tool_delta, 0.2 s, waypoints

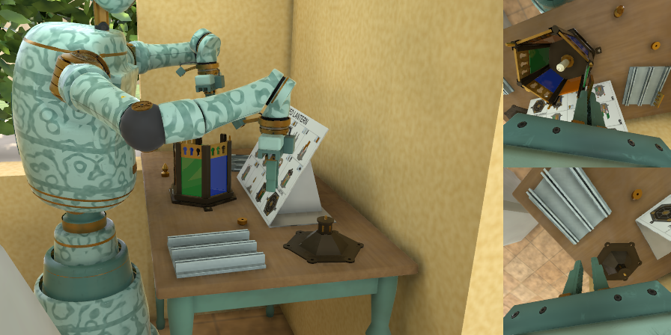R 54 374 1094, 0 100 0, 21 0 98, 17. L -114 313 1584, 10 99 -3, 28 0 96, 3. Base. Camera 1336, 1 29 96, 100 -2 0

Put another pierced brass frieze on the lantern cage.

R500501500500500500500 L504495515501500501497 B500500500
